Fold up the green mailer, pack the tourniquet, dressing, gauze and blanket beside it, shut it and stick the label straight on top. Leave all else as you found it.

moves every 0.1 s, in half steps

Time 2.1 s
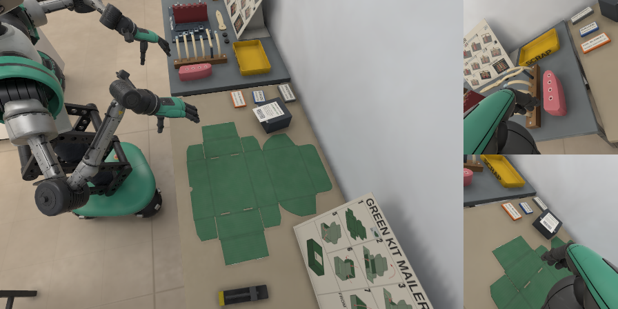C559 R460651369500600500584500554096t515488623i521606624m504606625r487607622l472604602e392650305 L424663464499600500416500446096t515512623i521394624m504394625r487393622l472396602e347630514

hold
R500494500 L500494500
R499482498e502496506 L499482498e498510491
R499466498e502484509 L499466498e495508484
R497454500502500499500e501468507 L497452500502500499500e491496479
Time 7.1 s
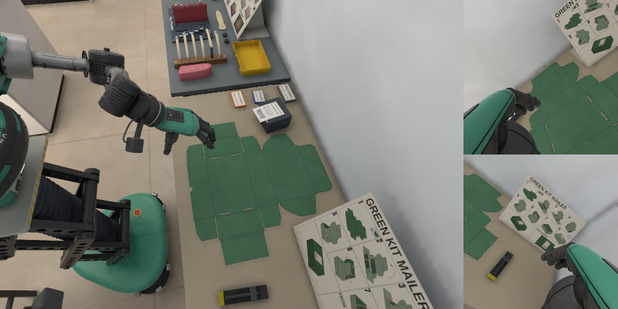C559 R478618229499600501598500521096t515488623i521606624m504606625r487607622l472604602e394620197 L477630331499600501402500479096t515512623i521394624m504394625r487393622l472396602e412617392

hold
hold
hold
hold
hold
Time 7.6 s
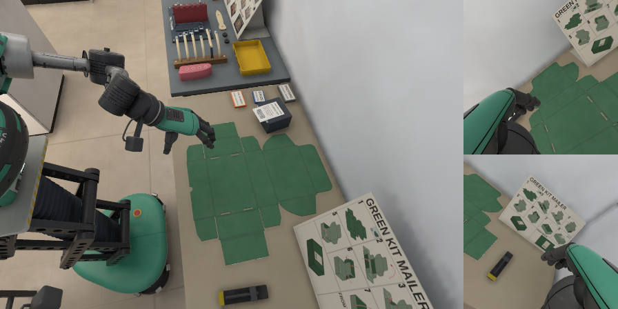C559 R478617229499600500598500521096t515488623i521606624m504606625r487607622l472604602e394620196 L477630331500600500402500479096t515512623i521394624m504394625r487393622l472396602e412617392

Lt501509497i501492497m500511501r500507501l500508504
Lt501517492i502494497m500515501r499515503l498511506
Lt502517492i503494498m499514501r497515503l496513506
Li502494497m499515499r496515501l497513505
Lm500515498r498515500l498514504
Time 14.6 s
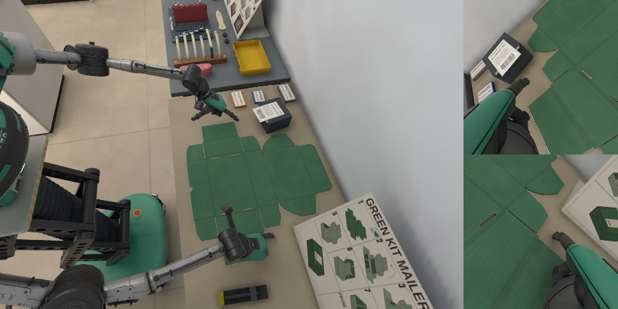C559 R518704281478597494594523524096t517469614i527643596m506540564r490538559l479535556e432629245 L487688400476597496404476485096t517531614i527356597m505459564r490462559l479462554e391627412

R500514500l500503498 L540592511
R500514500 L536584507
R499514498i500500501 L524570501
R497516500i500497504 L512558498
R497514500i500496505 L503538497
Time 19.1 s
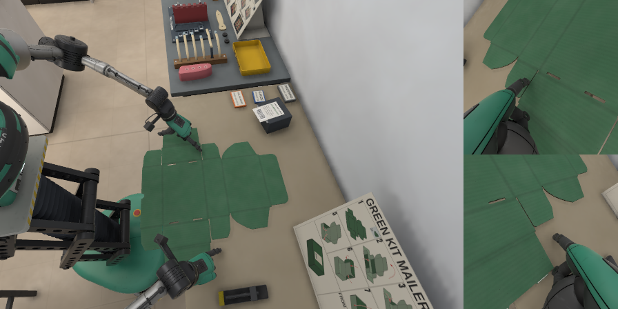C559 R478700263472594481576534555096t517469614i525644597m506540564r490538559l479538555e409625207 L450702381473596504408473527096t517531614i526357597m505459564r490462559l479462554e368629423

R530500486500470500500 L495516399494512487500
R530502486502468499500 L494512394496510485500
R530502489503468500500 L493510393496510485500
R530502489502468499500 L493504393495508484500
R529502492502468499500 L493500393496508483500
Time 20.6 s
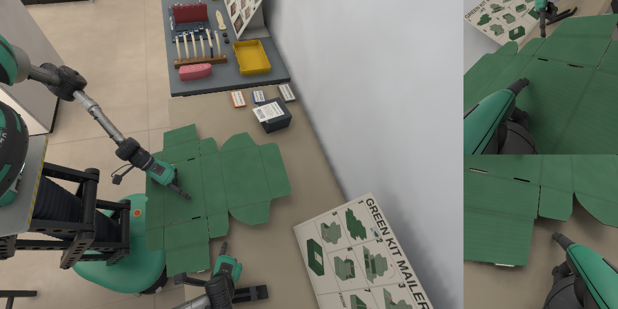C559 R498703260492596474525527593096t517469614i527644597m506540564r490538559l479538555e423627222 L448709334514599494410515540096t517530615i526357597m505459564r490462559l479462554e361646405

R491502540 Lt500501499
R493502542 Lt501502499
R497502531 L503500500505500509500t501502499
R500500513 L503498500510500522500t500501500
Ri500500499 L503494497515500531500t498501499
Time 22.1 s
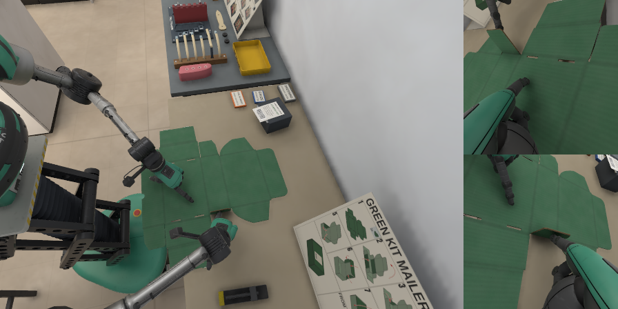C559 R494691285493595469520532593096t517469614i528640601m506540564r490538559l479538555e427626228 L448706334480598509411478540096t518529615i527356597m505459564r490462559l479462554e377644400

R489520573491500502500i500504495 Li503509509
R491544553i498504494
R495558535i497504494 Li502505505
R497548515i497504494 Li501505504
Ri498501498 L494508499i500504504
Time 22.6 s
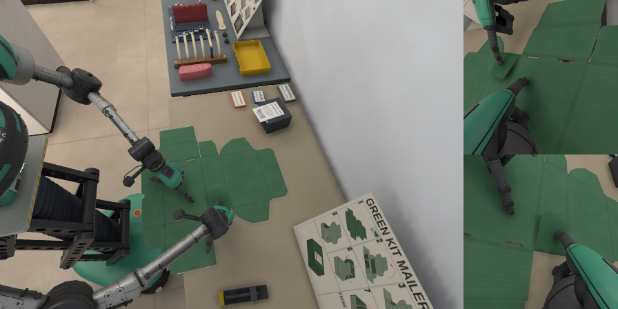C559 R492701295493594467520534592096t517469614i525647592m506540564r490538559l479538555e429629239 L448707334480598509411479540096t518529615i527356596m505459564r490462559l479462554e377645400

R502490499i500497504 L498486504500504500500
R501472494i502493508 L502460509498508494500i500505506
R502464490i504495507 L515454516495518491500
R502464486i505496505 L526466520495530491500i499498498
R504466479i504496505 L532480520494538492500i500496496
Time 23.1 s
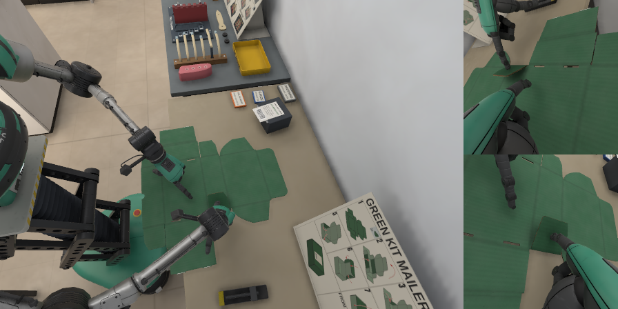C559 R493695293493594467520534592096t517469614i529641599m506540564r490538559l479538555e429628236 L451699337487599508415484551096t518529615i527360601m505459564r490462559l479462554e378641405

R506470472i501499501 L534486516493538495500
R506476469i498502497 L530488509493538495500i500498498
R505480468i497504495 L525490506496538495500
R505482468501500502500 L520490502496538495500
R505484465503500500500 L516490497496538495500
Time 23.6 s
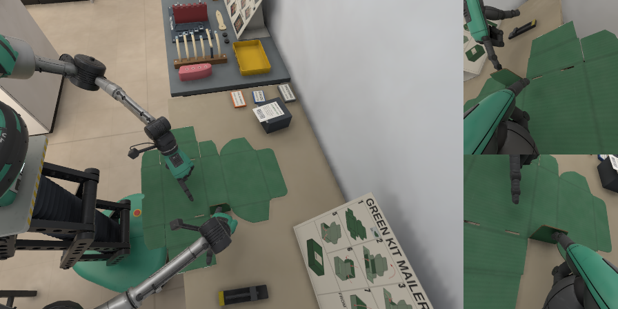C559 R494689285493594467520533592096t517469614i527643597m506540564r490538559l479538555e428625230 L459696339494600507440491579096t518529615i527356597m505459564r490462559l479462554e383636408

R504488463504500499500 L511490494495540494500
R505490462504500499500 L505490491495538497500
R504494473 L502492493496526498500
L502496496499512498500
hold
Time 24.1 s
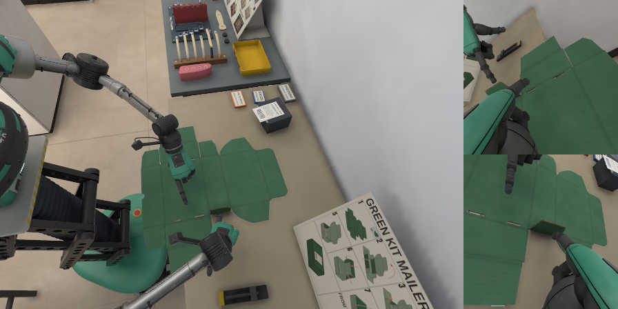C559 R495687278493595470520531593096t517469614i527643597m506540564r490538559l479538555e427624225 L460695337498600505459495591096t518529615i527356597m505459564r490462559l479462554e387634407

hold
hold
hold
R457496485496514501500 Lt497477509i496526521m500497530r499500528l502505519
R416492473490530503500e454490424 Lt497476509i495540527m499456560r498467560l500491545
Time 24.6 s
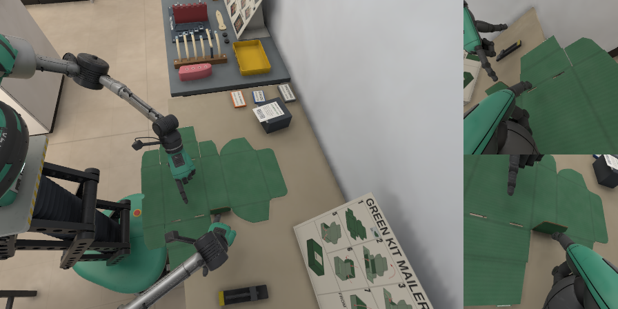C559 R490687277491594468526533591096t517469614i527643597m506540564r490538559l479538555e425624223 L460695338498600505459495591088t516519620i524371611m505461584r490466577l480468567e387634407

R388494467490536503500 Li496535520m499442553r496441556l495456551
R385496475494532502500 Lt499491502i498524509r498445529l492440530
R382502485498528501500 Ll494454506
R382506490500526503500 L500500503t500499500r501490500l498480497
R381510493501522502500 L502502509497508500500t500499499l500492497
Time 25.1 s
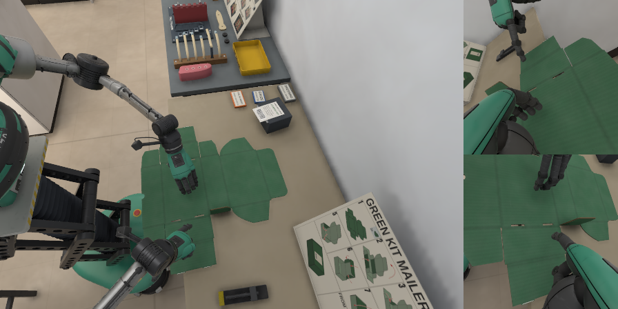C559 R460687272482593469548536580096t517469614i527643597m506540564r490538559l479538555e410619203 L460695338498600505459495591085t515504625i521403626m504404625r488404622l472406607e387634407

R381510496503520500500 L506502513496516498500t500499499
R381514499504518499500 L508504517496520498500t500499500
R383516499506518498500 L507508518494520499500
R385522500506516498500 L507520518494520499500
R384528503508516494500 L507528515496518498500
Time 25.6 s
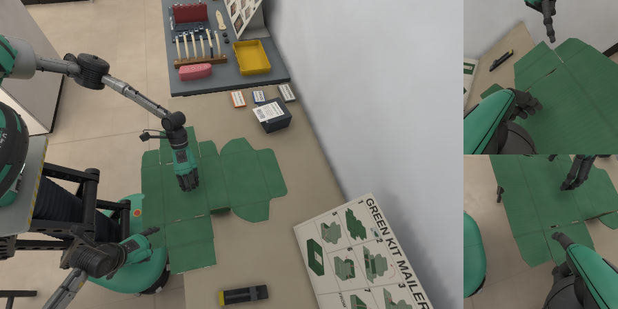C559 R433690272480595475560532573096t517469614i527643597m506540564r490538559l479538555e397608192 L461697341499600501474499596084t515503624i521404626m504404625r488403622l473403606e388634407

R390542507514514489500 L503534507
R398556508519510482500 L500532503e504502492
R419574508525506477500 L498530501
R444586510528504475500 L499524506502500499500
R472600510528502475500 L499520511506500501500
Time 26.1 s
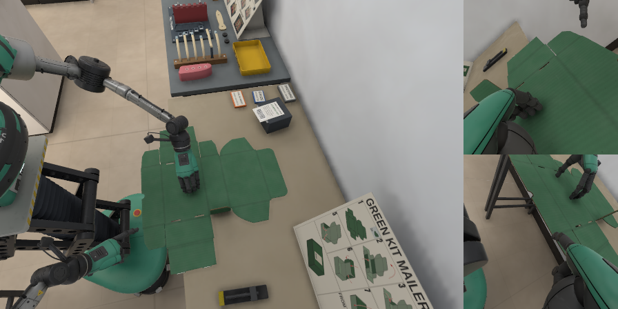C559 R411706275493600494570509571096t517469614i527643597m506540564r490538559l479538555e387608190 L462704343500600500478500598084t515503624i521404626m505404625r488403622l473403606e389635404

R493604508524500476500 L498522517511500501500
R503572503516500485500 L498522517
R507530502 Li499503500m498503502
R523502510500500497500
R535500521 Li499505501m498505503
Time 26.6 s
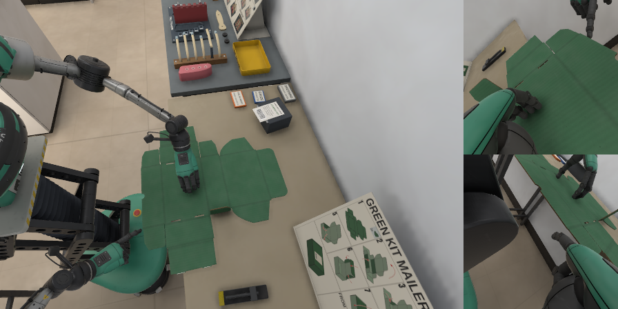C559 R411720277505600506570493572096t517469614i527643597m506540564r490538559l479538555e379619193 L462704344501600502479499598087t515503625i521401625m505400624r488403622l473403606e389635405

R540500527 Li499505501m498506503
R539496525 Lm498507503
R525478516 Li500504501
R516458507e522476490 Li500504501m497508503
R521436506i499501499e529462485 Lm497509503
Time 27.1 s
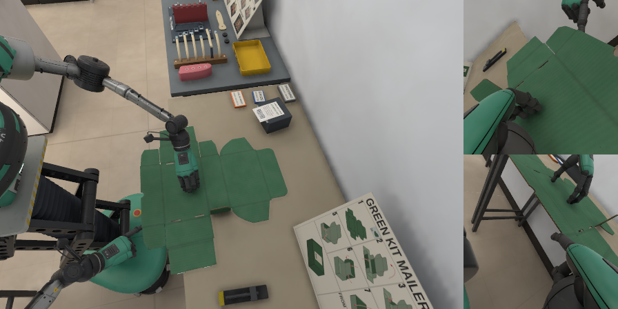C559 R417717281505600505570493572096t517469614i528642598m506540564r490538559l479538555e384620194 L462704344502600501479500598085t515503625i520404626m505401625r488403622l473403606e389635405

R536422512498500501500i498502498
R554414516495500507500i497504496 Li500501500m498508502
R569418519487502513500i497506493 Lm499508502
R580436520481504521500i498508490 Li501499500
R587456525478504523500i498509488 Li501498500
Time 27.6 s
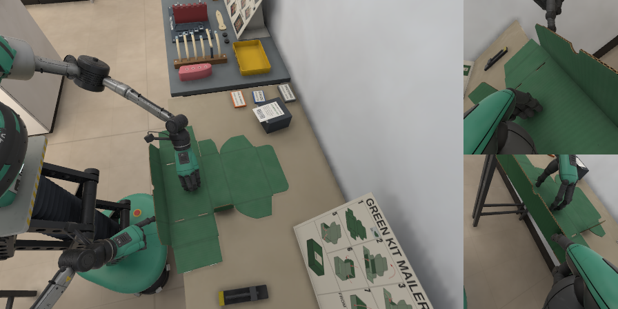C559 R431698284494600494570508571096t517469614i527642599m506540564r490538559l479538555e394614193 L463704344502600501478500598083t515503625i521406626m501405625r488403622l473403606e389635405

R583480526476506524500i498509488
R570496526477510526500i498509488
R545500518484508518500i498506491 Lm502505502
R518496506492502509500i498502497
R485474491492496506500i498496506 Lm503505502
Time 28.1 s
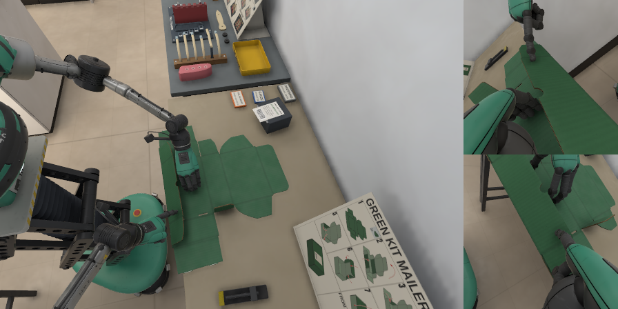C559 R441696287480596481569528567096t517469614i526649589m506540564r490538559l479538555e404623203 L463704344503600501478500598083t515503625i521405626m501404625r488403622l473403606e389635405

R464454480487490513500i499494508
R455456470481486518500i500491511 Lm504504502
R457470463478484520500i501490511
R472480459475484520500i501491508 Lm504504502
R486486457475484520500i501500500 Lm505504502
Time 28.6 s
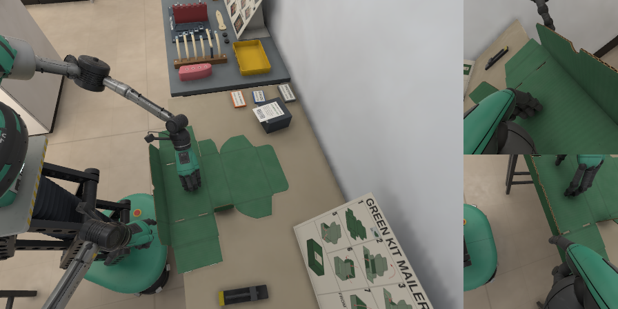C559 R431687279471589465557545569096t517469614i527636604m506540564r490538559l479538555e405617200 L463704344503600501478500597083t515503625i521405626m502404625r488403622l473403606e389635405

R498496456475486520500i500506494
R505508452474486521500i500507493
R514518450472488520500
R518522452475490517500i500502498
R513514469483494511500
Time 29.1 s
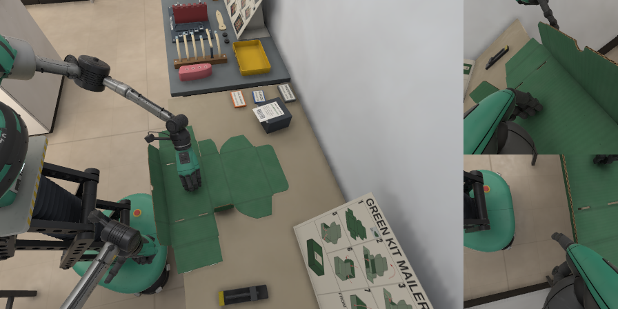C559 R433689265462572442539569561096t517469614i527643597m506540564r490538559l479538555e409619203 L463704344503600501477499597083t515503625i521405626m504404625r488403622l473403606e389635405

R506506488
hold
Li500499499m504503501
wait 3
R503500500 Lm504504502
hold
hold
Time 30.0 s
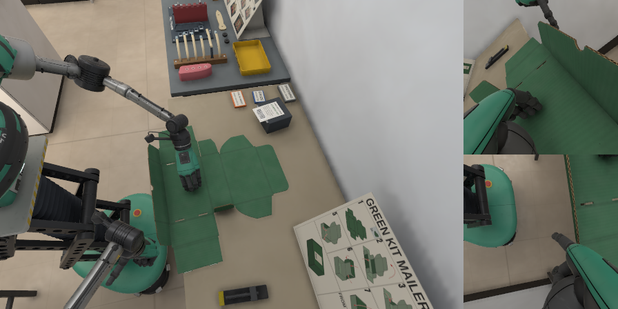C559 R433689265462571440538571560096t517469614i527644597m506540564r490538559l479538555e410619203 L463704345503600501477499597084t515503625i521404625m504403625r488403622l473403606e389635405

hold
R537498504500494500500
R573496511500490500500 Lm503504503
R588488519500492500500e541510539
R578480530
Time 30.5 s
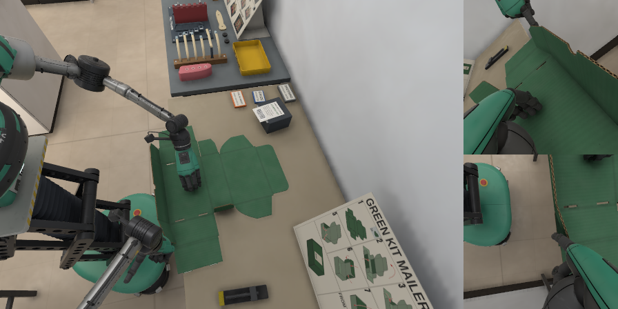C559 R446688267465571438535571561096t517469614i527643597m506540564r490538559l479538555e415621208 L463704344503600501477499597084t515503625i521404625m505404625r488403622l473403606e389635405

R565476545i499501498
R547480562i499503495 Lm502503502
R525486575
R506494580
R484500579i500501499
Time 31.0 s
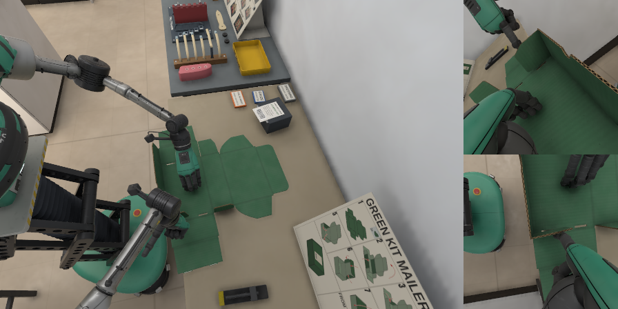C559 R454684282465570438535571561096t517469614i526645594m506540564r490538559l479538555e424626223 L463704344503600501477499597084t515503625i521404625m505404625r488403622l473403606e389635405

R465508572i501498503 Lm501503502
R445516552i502496505
R437522533i504496505
R454516516i504496505 Lm501502502
R488506504i503496505
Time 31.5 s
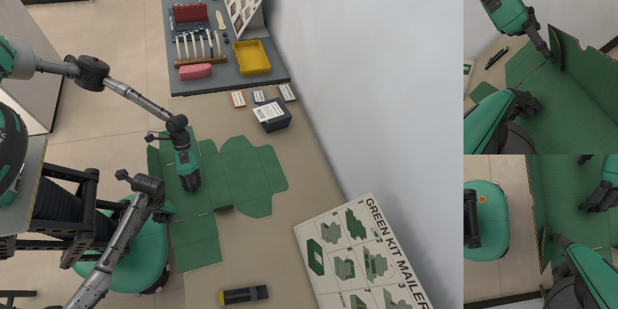C559 R442687294466571438535570561096t517469614i528640600m506540564r490538559l479538555e423631229 L463704344502600501478499597084t515503625i521404625m504404625r488403622l473403606e389635405

R531490493i501499501
R559480481i499503496
R565480460i496507492
R553484439
R532488425i499501498
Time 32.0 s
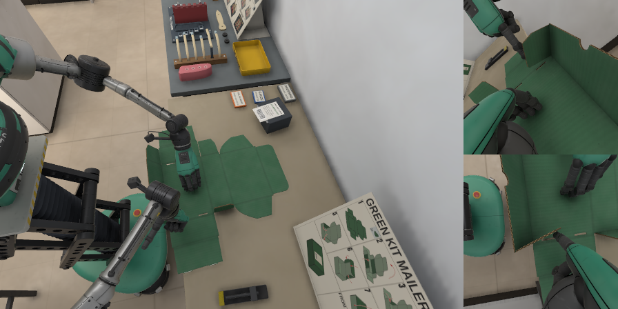C559 R453684286465571439535571561096t517469614i526646594m506540564r490538559l479538555e425627226 L463704344502600501478500597084t515503625i521404625m504404625r488403622l473403606e389635405

R514490422i501498502
R503494449i501498502
R502498480
hold
hold
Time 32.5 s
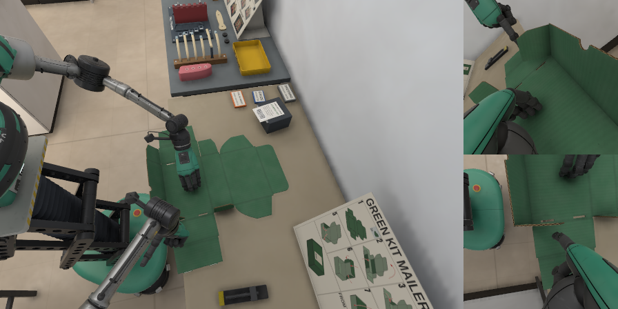C559 R455682276465571439535570562096t517469614i527644596m506540564r490538559l479538555e422624218 L463704344502600501478499597084t515503625i521404625m504404625r488403622l473403606e389635405

hold
Lm502502502
R500478500t498524511i496465525m500502535r499500533l501498526
R501438502t498530511i494443529m498532562r497534562l497521550e511476491
R509422505504496499500m498535553r497539554l493540548 Lm502501502
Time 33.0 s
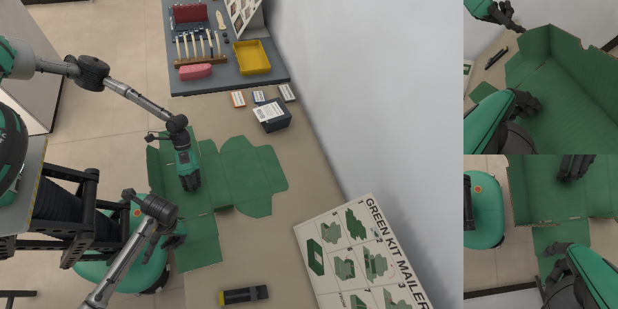C559 R455675276466571439535570562069t515493624i522600623m504554616r489551611l478545597e423622217 L463704344502600501478499597084t515503625i521404625m504404625r488403622l473403606e389635405

R522442511509490495500t500511501i498472505r498534525
R533476522515484493500t500509500i500485501
R545506533522478490500t500511500i500487500
R551522541526476487500t500512500i500489500m500501500
R552526543526474487500t500512500i500495500
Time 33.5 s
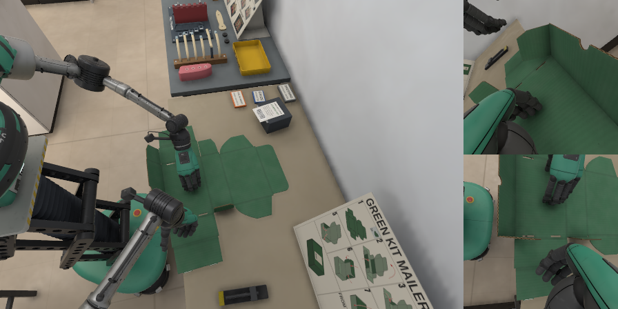C559 R465673284482583447529556578048t515510625i521574625m504572625r487573622l472574609e425620218 L463704344502600501478499597084t515503625i521404625m504404625r488403622l473403606e389635405

R550522547527472489500t500513500i500497500
R547518549528472487500t500508499i500496499m500498499
R545514549528474487500t500502500i500499500m500500499
R545512549530474489500t500503500i500499500m500499500
R545510549529472492500t501513498i500495499m500498500
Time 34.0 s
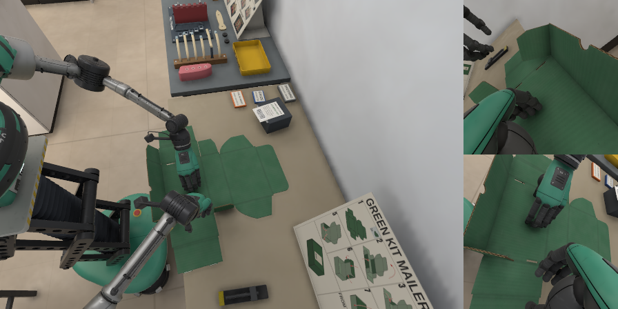C559 R477677297501594467512533594036t515521624i521571625m504571625r487573622l472574609e426623223 L463704344502600501478499597084t515503625i521404625m504404625r488403622l473403606e389635405

R542506549528472493500t500502500i500501500m500501500
R545502543529472495500
R550500539527472499500
R558502533525472506500
R565504533524472511500
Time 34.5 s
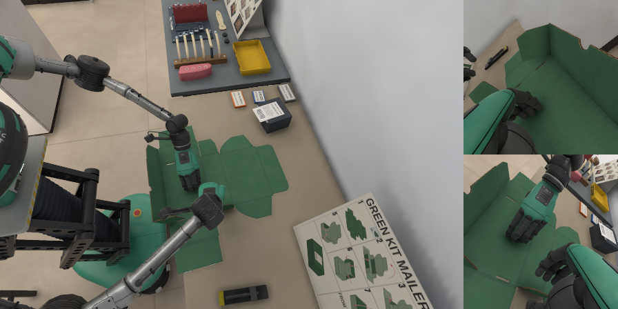C559 R490677308505599491488510599036t515522624i521572625m504573625r487573622l472574609e430625233 L463704344502600501478499597084t515503625i521404625m504404625r488403622l473403606e389635405

R559518529520476512500
R542538523515482509500
R523560512507490505500
R510572502
R504560499
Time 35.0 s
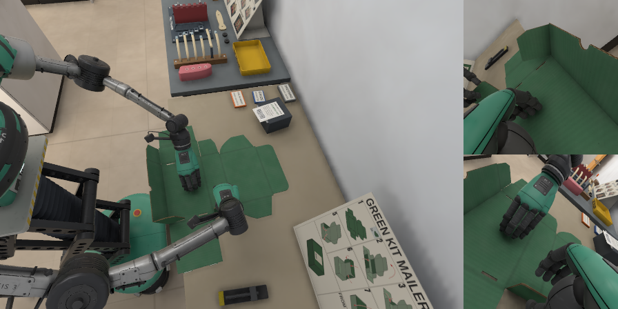C559 R497688312500600500477500597036t515522624i521572625m504573625r487573622l472574609e435625250 L463704345502600501478499597084t515503625i521404625m504403625r488403622l473403606e389635405

R502534499
hold
R502500499500500500500
Lm501501502
R502500499
hold
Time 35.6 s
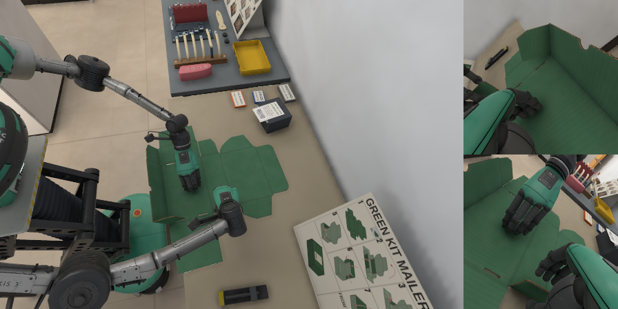C559 R498692312500600500477500597036t515522624i521572625m504573625r487573622l472574609e435625252 L463704344502600501478499597084t515503625i521404625m504403625r488403622l473403606e389635405

Rt501507500i500493500m500508500r500508500l500502500
Rt502518499i501490499m500514502
Rt504529491i501486496m500515502
Rt505532487i500486496m500515501
Rt505530484i499487495m500515500
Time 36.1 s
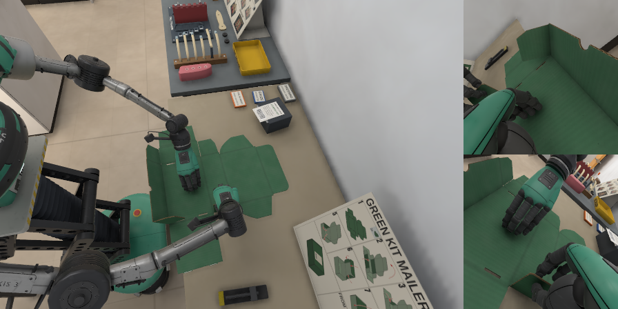C559 R497692312500600500477500597014t519547619i522560623m504590627r487581622l472576609e435625252 L463704344502600501478499597084t515503625i521404625m504403625r488403622l473403606e389635405

Rt505527480i499487494m500515499
Rt505527478i499486494m500515498
Rt504525480i499484494m500511498
Rt503520484i498480493
Rt503517487i498478492
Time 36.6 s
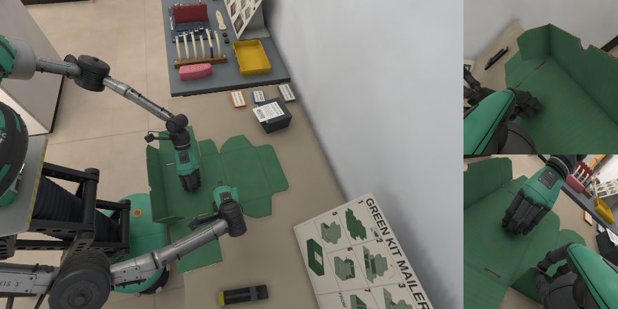C559 R497692312500600500477500597017t520556614i523566624m504610625r487581622l472576609e435626252 L463704345502600501478499597084t515503625i521404625m504403625r488403622l473403606e389635405

hold
hold
R491496495502500486500
R477494490506500472500
R463494486510498464500
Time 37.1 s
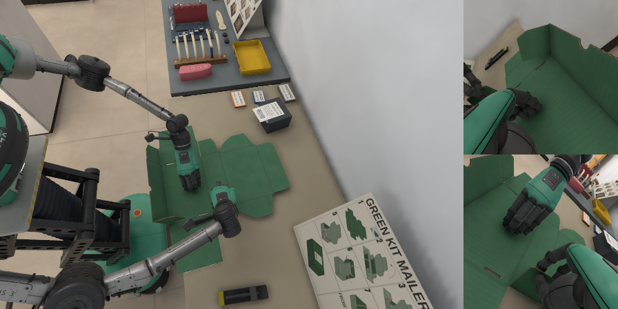C559 R497691312506600501477500597018t521556614i524566625m504611625r487581622l472576609e431629244 L463704345502600501478500598084t515503625i521404625m504403625r488403622l473403606e389635405

R456498487508498462500e445522403
R447504489507500464500 Lm500502503
R440510489508498468500
R437522489507498474500 Lm499503503
R440536489505498481500
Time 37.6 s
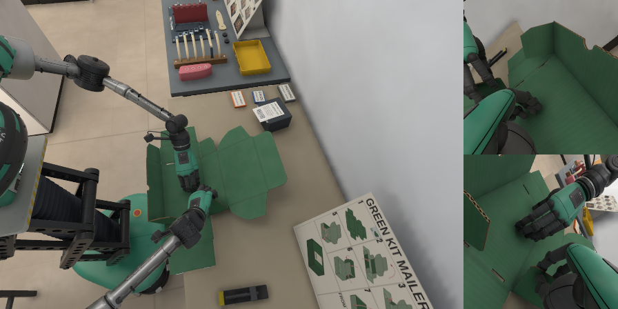C559 R485691309539592510478499597017t520557613i523566625m504611625r487581622l472576609e417633223 L462704344502600501479500598085t515503625i521404625m507401626r488403622l473403606e389635405

R446550490501498489500 Lm498505502
R455556492499498496500
R472546494t503513490 Lm497506502
Rt501512492 Lm497506502
Ri497473490 Lm497506502
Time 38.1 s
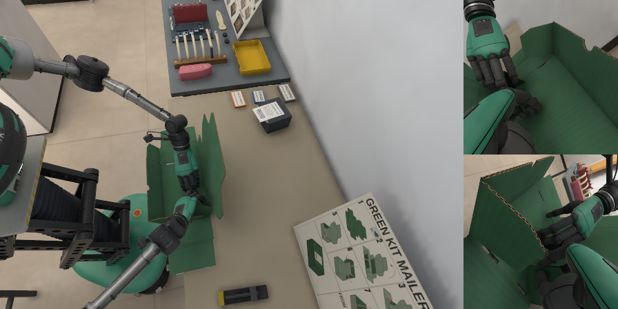C559 R476698308545589512478499597016t523560610i523570626m504611625r487581622l472576609e410635218 L462704344502600501479500598085t515503625i521404625m506402625r488403622l473403606e389635405

R500514500t499511493 Lm496506502
R500514500496496501500 Lt500503500i500497501m496503502r500497500l500498499
R501512504487488500500 Lt500508499i500493500m495496502r500492500l499494497
R503512510479478499500 Lt500509499i500493499m496493502r500491500l499493496
R504510515475472497500 Li500495499m496491502
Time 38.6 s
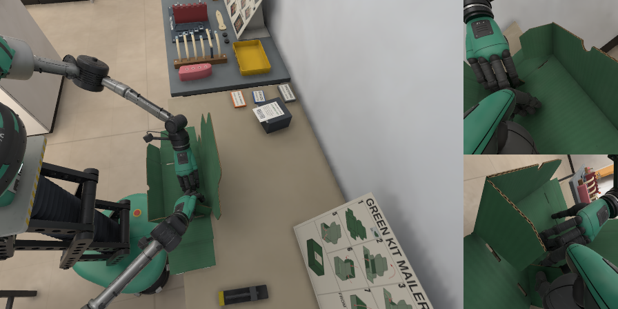C559 R476698308545589509470505595017t522559611i522570626m504611625r487581622l472576609e412635220 L462704344502600501479500598096t515510624i521397625m505401626r488396622l472398604e389635405

R503510513472470497500 Lm495490501
R502510512472472497500 Lt500501500m495490501
R500510510472474497500 Lm494489500
R501512504470476498500 Lm494489500
R502514499470482501500 Lm494488499
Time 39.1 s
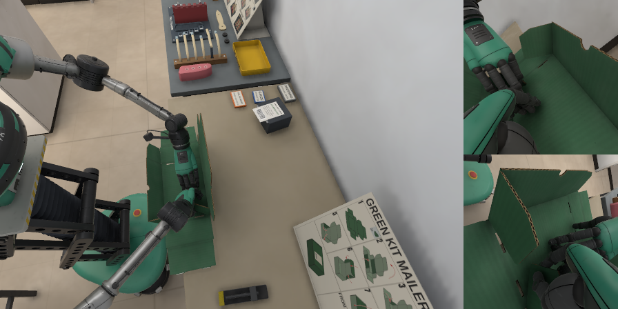C559 R476698310548588499451528582018t526557612i521568625m504611625r487581622l472576609e420633227 L462704345502600501479500598096t515512623i522394624m505398626r488393622l472398603e388635406

R502520486474490503500 Lm494488499
R503524475481496502500 L501520502m494488499
R503526475487500503500i500479493m502500501 L501500504504500505500m494488499
Ri500485495m508497502 L500476510498500504500m496491499
Rm509495503 L500456528500498503500m500499500
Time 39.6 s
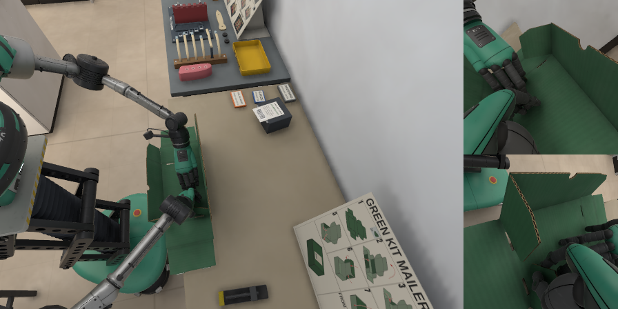C559 R476699308547588493447535577019t526558612i521569625m498615623r487581622l472576609e422632228 L461702346501600499479501598096t515512623i522394624m499385625r488393622l472398603e388634407

Rm508495502 L491454553505494503500m504507501
L485472577511490504500m505508501
L480488590512484506500m504506500l500498499
L477498596513482507500
L473500594515482506500
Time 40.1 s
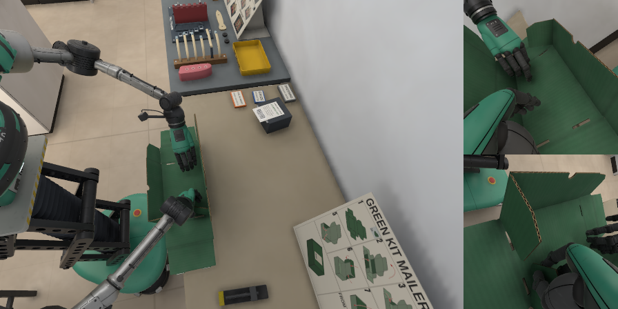C559 R476699308547588494447534578019t526559612i520570625m499615623r487581622l472576609e422632228 L457695365497600507470492595096t515512623i522394624m504393625r488393622l472396603e380628418

L470498591515482506500
L468498590515482506500
L463496591515482509500e460462540
L464494583513484507500
L477494552509490505500
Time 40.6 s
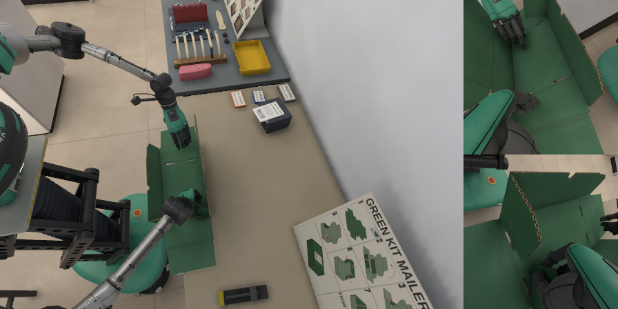C559 R476699308547588494447534578019t526559612i520570625m498615623r487581622l472576609e422632228 L447694389490598519456479587096t515512623i522394624m504393625r488393622l472396602e369620428

L492498519504496502500
hold
hold
hold
hold
L506502498
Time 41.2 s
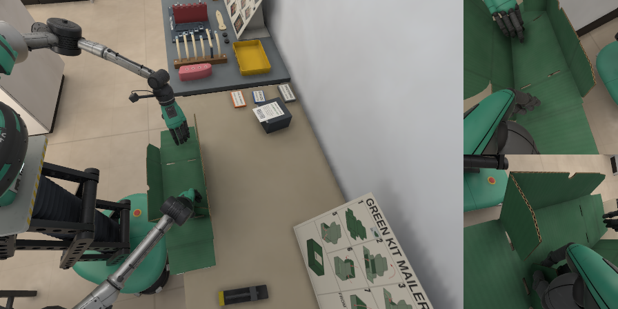C559 R476699308547588494447534578019t526559612i520570625m498615623r487581622l472576609e422632228 L446694392490597520454477586096t515512623i522394624m504393625r488393622l472396602e367619429

hold
hold
hold
Lt501511496i501491496m500513501r499507501l500508504
Lt502517492i502494497m499515501r499515503l497512506
Lt502517492i502494497m499514501r497515503l496513506
